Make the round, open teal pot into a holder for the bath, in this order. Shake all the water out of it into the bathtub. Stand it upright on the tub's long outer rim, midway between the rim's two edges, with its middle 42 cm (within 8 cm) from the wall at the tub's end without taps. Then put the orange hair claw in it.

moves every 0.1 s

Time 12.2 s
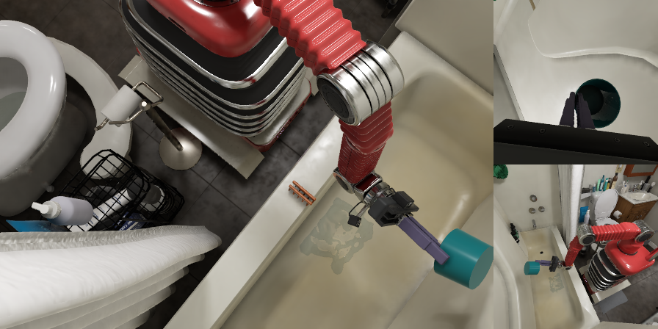C582 R605741233554453431571570508006

R496499499500497493500
hold
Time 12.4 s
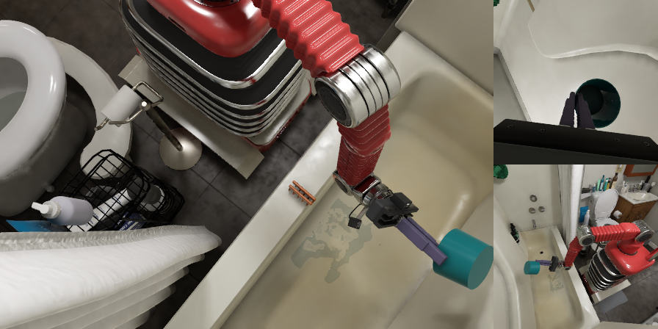C582 R604741232554451432574567509006

hold
hold
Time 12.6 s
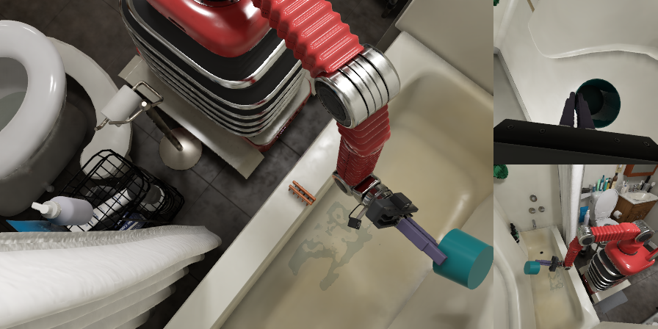C582 R604742233554451432574567509006

R500527501
R500556501500500499500
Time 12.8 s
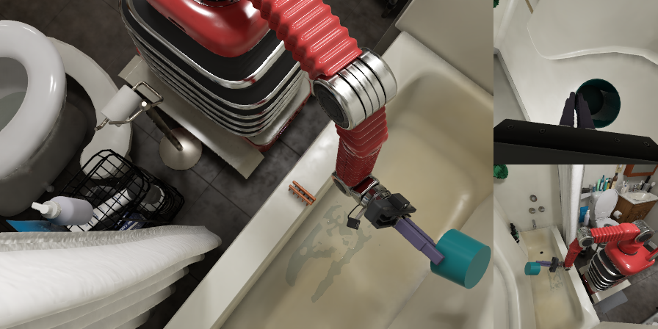C582 R605749232554451432574567509006

R499560502
R499532501
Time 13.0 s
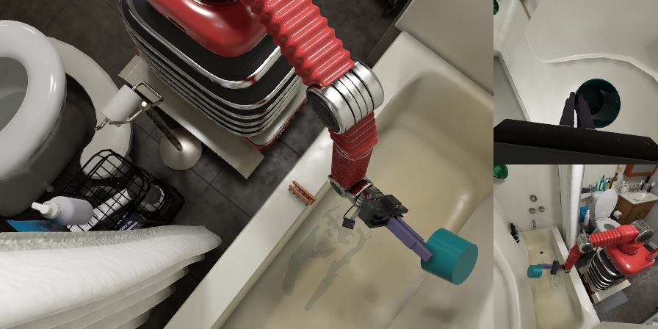C582 R604761233553450432574566509006

R500498500
R500462499
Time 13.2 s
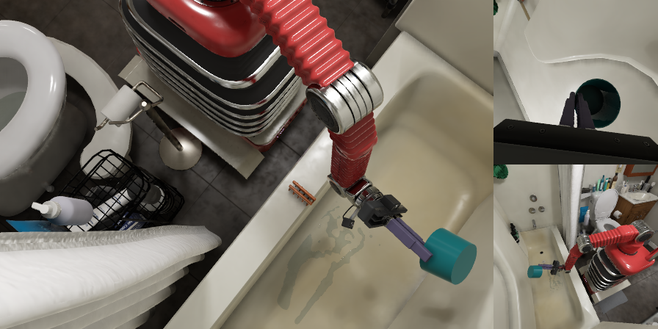C582 R604758233553450432574567510006

R500438499
R500446500
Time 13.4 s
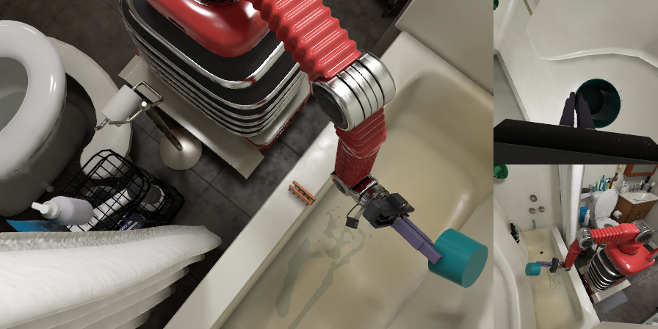C582 R604744233554451431574567510006

R500474500
R500512500
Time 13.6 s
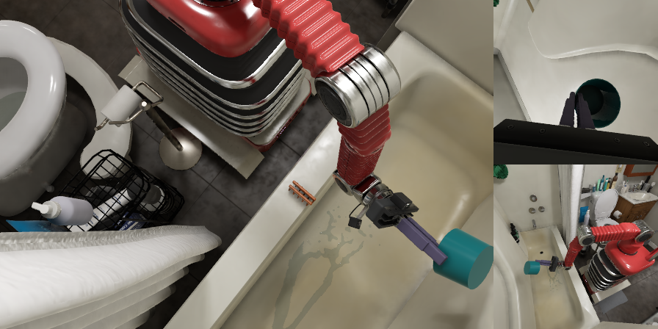C582 R604742232553450431574567510006

R500544500
R499561501
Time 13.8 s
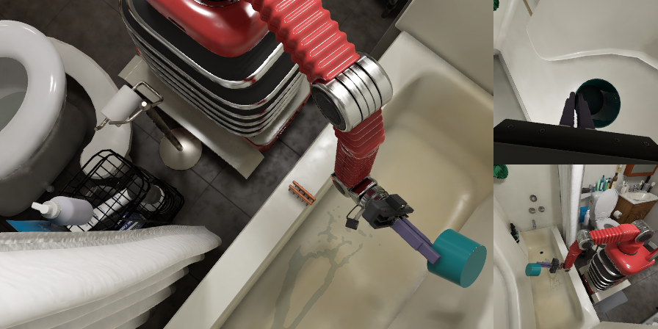C582 R605754232553450432574566509006

R499543502
R499513501
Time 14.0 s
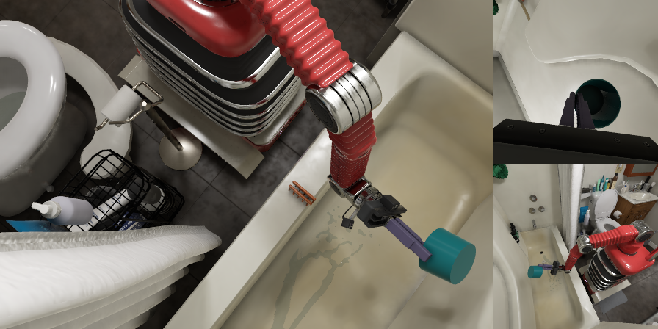C582 R604761233553450432574566509006

R500474499
R500446499
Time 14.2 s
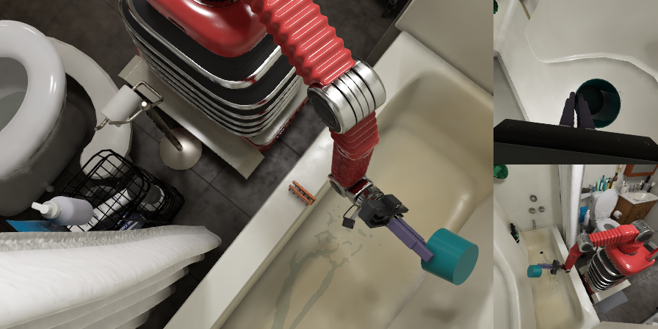C582 R604754233554451431574567510006

R501438500
R500461500
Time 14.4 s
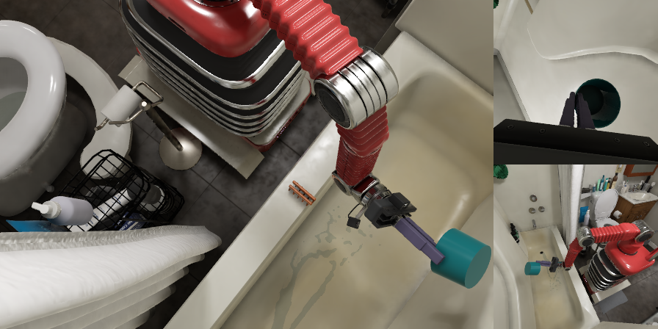C582 R605742233554451431574567510006

R500494500
R499532500
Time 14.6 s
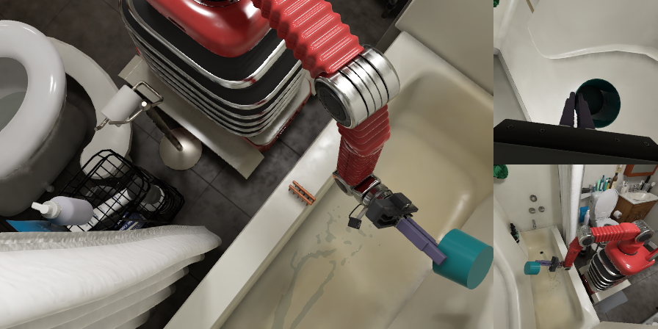C582 R605744232553450432574567509006

R499558501
R499553502
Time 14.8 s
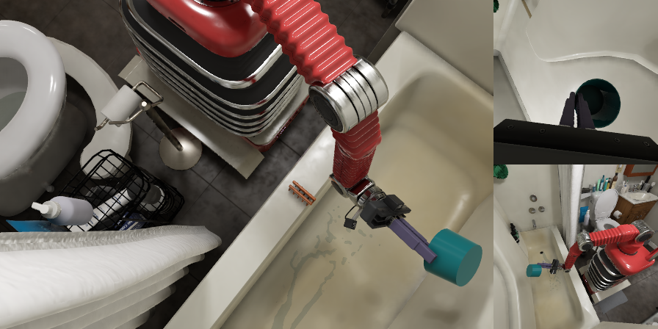C582 R604758233553450432574566509006

R499526501
R501505502501502506500
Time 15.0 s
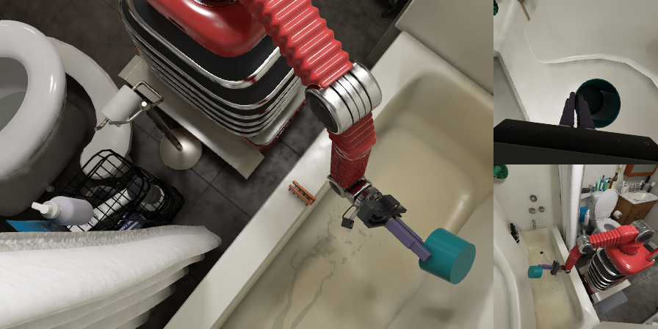C582 R604761233553450432574567509006

R503498506500505516500
R506497511499507525500
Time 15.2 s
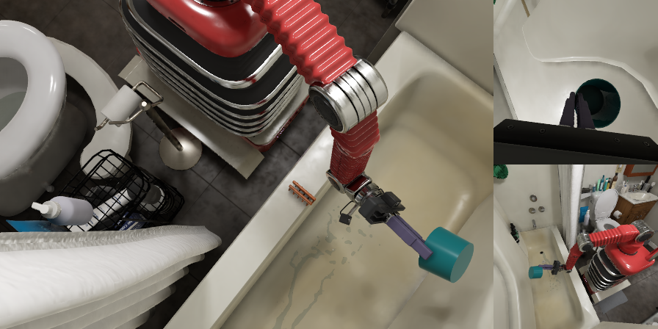C582 R605761234557459429563577506006

R507498514498508530500
R507500518498506534500
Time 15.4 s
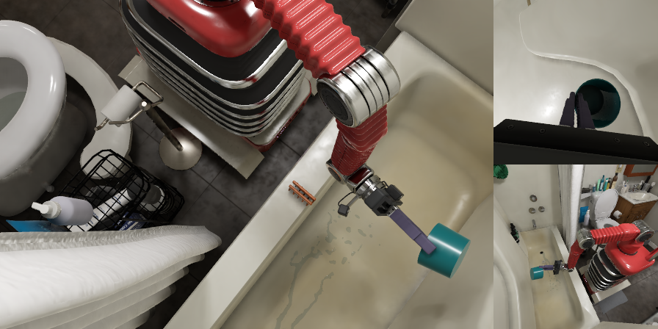C582 R607761238561472426544590502006

R506501520497504536500
R505503523496502536500
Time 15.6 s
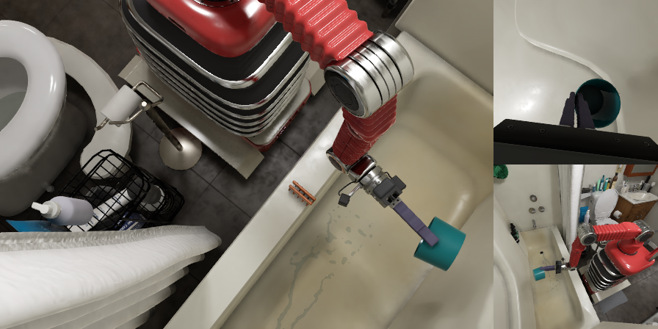C582 R608762242565487425518598499006

R505506525496499535500
R504509528496496535500
